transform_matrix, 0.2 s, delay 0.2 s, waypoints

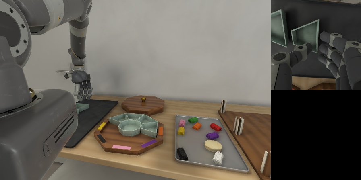R 752 102 895, -1 0 -100, 97 -23 -1, 14, tips 0 -20 176, 30 17 178, 0 17 178, -30 18 178. Base. Camera -155 -222 1193, 96 -1 -27, -2 -100 -2
matrix: 0.228 0.974 -0.007 0.752 0.974 -0.228 -0.001 0.102 -0.002 -0.006 -1.000 0.895; gripper: 0.014; thumb: 0.000 -0.020 0.176; index: 0.030 0.017 0.178; middle: 0.000 0.017 0.178; ring: -0.030 0.018 0.178
base: 0.000 0.000 0.000

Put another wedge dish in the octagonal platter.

matrix: 0.208 0.978 0.004 0.759 0.978 -0.208 0.001 0.111 0.002 0.003 -1.000 0.891; middle: 0.000 0.018 0.178
